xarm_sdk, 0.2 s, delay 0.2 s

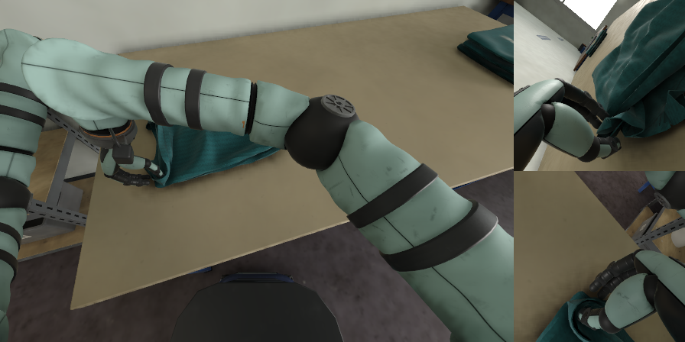R 424 225 37, 9 -34 -93, -26 90 -36, 22, tips 13 22 104, 18 57 105, 3 57 105. L 663 296 42, 17 -34 -93, -22 90 -37, 22, tips 13 -22 104, 17 -56 105, 4 -57 105. Base. Head 0 40. Camera 258 3 360, 49 0 -87, 0 -100 0
right.set_servo_cartesian([423.8, 225.1, 37.2, -159.2, -0.3, -164.0])
right.set_gripper_position(237)
right.move_thumb(12.8, 21.9, 104.3)
right.move_index(17.8, 56.9, 105.0)
right.move_middle(3.5, 57.2, 105.2)
left.set_servo_cartesian([663.3, 296.0, 41.8, -158.4, 4.5, -164.2])
left.set_gripper_position(234)
left.move_thumb(13.0, -21.8, 104.4)
left.move_index(17.5, -56.5, 105.3)
left.move_middle(3.6, -56.7, 105.4)
base.move(0.0, 0.0, 0.0)
head.move(0.0, 40.0)

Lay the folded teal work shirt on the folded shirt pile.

right.set_servo_cartesian([426.4, 229.1, 55.6, -166.9, 0.0, -164.0])
right.set_gripper_position(236)
right.move_thumb(12.6, 21.5, 104.5)
right.move_index(17.9, 56.9, 105.1)
right.move_middle(3.5, 57.5, 104.7)
left.set_servo_cartesian([660.2, 298.2, 61.0, -166.5, 4.2, -164.0])
left.move_thumb(12.9, -21.7, 104.4)
left.move_index(17.5, -56.4, 105.3)
left.move_middle(3.7, -57.2, 105.4)
